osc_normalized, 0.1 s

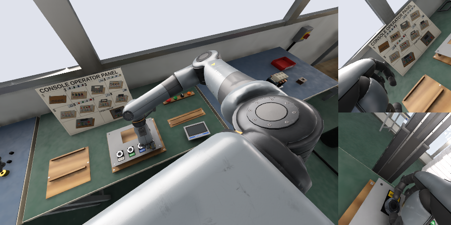R 358 -68 57, -2 0 -100, -98 22 2, 13, tips 17 26 107, 26 68 109, 6 44 75, -13 40 66. L 420 396 289, 0 0 -100, -91 42 0, 19, tips 18 -21 108, 26 -70 109, 6 -44 75, -13 -40 67. Base. Head -33 57. Camera 110 -34 714, 45 -29 -84, -54 -84 0

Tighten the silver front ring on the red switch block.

[0.002, -0.002, 0.000, 0.001, 0.001, -0.340, 1.00, 0.001, 0.040, -0.022, -0.007, -0.032, -0.026, 0.000, 0.000, 0.000, 0.000, 0.000, 0.000, 0.000, 0.000, 0.000, 0.000, 0.000, 0.000, 0.59, 0.000, 0.000, 0.000, 0.000, 0.000, 0.000, 0.000, 0.000, 0.000, 0.000, 0.000, 0.000, 0.000, 0.000, 0.000, 0.000, 0.000]
